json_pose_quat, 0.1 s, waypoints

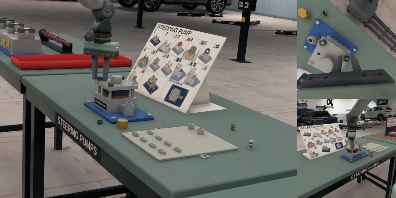R 517 81 105, 0 0 -100, -66 75 0, 28. Base. Camera -182 -1392 460, 50 83 -25, 86 -50 7
{"arm": {"position": [0.517, 0.081, 0.105], "rotation": [0.000, 0.352, -0.936, 0.001], "gripper": 0.028}, "base": [0.000, 0.000, 0.000]}

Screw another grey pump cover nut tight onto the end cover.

{"arm": {"position": [0.518, 0.082, 0.105], "rotation": [0.000, 0.396, -0.918, 0.001]}, "base": [0.000, 0.001, 0.000]}
